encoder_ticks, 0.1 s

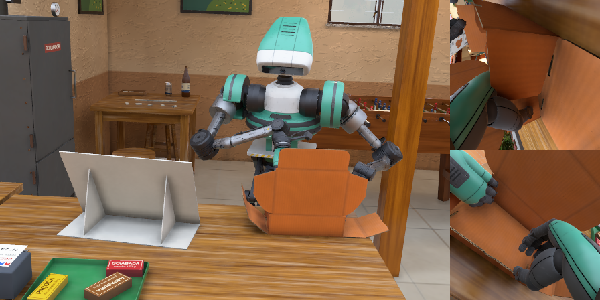R joints 62 15 -67 113 25 -93 57, 438 89 892, 2 1 -100, 94 35 2, 26, tips 15 25 123, 21 66 125, 4 66 125, -13 67 122, -27 66 109. L joints -2 49 -1 116 64 -42 -87, 514 279 813, 75 18 -63, -15 98 9, 0, tips 16 -43 122, 21 -57 125, 4 -54 124, -13 -53 122, -27 -55 109. Torso joints 221. Base. Camera 2090 284 1461, -93 -24 -26, -26 96 4
2749,2216,1281,3339,2337,988,2693,26,15,25,123,21,66,125,4,66,125,-13,67,122,-27,66,109,2020,2609,2036,3373,2774,1576,1055,0,16,-43,122,21,-57,125,4,-54,124,-13,-53,122,-27,-55,109,221,0,0,2048

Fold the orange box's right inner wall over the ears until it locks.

2759,2275,1319,3363,2416,1059,2578,30,15,25,125,21,69,126,4,69,126,-13,70,122,-27,72,109,2024,2608,2033,3368,2774,1574,1054,0,16,-55,117,20,-45,120,4,-54,124,-13,-53,122,-27,-55,109,221,0,0,2048
